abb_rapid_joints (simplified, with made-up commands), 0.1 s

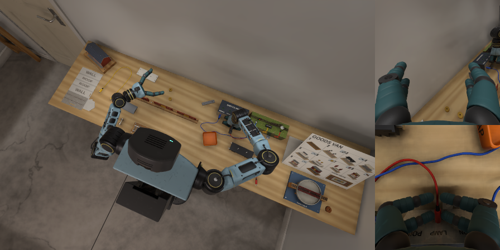R joints 77 53 -105 93 80 -65 -45, 473 -270 20, 0 0 -100, 3 100 0, 8, tips 19 -13 108, 19 11 108, -19 14 109, -19 -13 108. L joints -25 26 25 140 85 -44 30, 447 224 303, 80 -59 -7, -58 -74 -35, 112, tips 19 66 131, 19 -66 131, -19 -66 131, -19 66 131. Torso joints 792. Base. Camera 52 -125 1294, 23 9 -97, 39 -92 1
T_ROB_R: MoveAbsJ [77.4,52.8,-105.2,92.9,80.1,-65.0,-45.0], v10, fine, tool0;
T_ROB_R: g_MoveTo 7.8;
T_ROB_R: Set_thumb [18.6,-12.7,108.3];
T_ROB_R: Set_index [18.6,11.3,107.9];
T_ROB_R: Set_middle [-18.6,13.8,109.0];
T_ROB_R: Set_ring [-18.6,-13.3,108.4];
T_ROB_L: MoveAbsJ [-25.1,25.9,25.0,140.2,84.5,-44.3,29.9], v10, fine, tool0;
T_ROB_L: g_MoveTo 111.7;
T_ROB_L: Set_thumb [18.6,66.1,131.0];
T_ROB_L: Set_index [18.6,-66.1,131.0];
T_ROB_L: Set_middle [-18.6,-66.1,131.0];
T_ROB_L: Set_ring [-18.6,66.1,131.0];
Set_torso [792.0];
Set_base [0.0,0.0,0.0];

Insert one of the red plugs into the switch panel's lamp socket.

T_ROB_R: MoveAbsJ [77.4,52.8,-105.2,92.8,80.1,-65.0,-45.1], v20, fine, tool0;
T_ROB_R: g_MoveTo 15.9;
T_ROB_R: Set_thumb [18.6,-16.4,108.6];
T_ROB_R: Set_index [18.6,16.2,108.9];
T_ROB_R: Set_middle [-18.6,16.2,109.1];
T_ROB_R: Set_ring [-18.6,-16.5,109.4];
T_ROB_L: MoveAbsJ [-24.9,25.9,24.9,140.1,84.4,-44.3,30.0], v10, fine, tool0;
Set_base [-0.3,0.1,0.0];
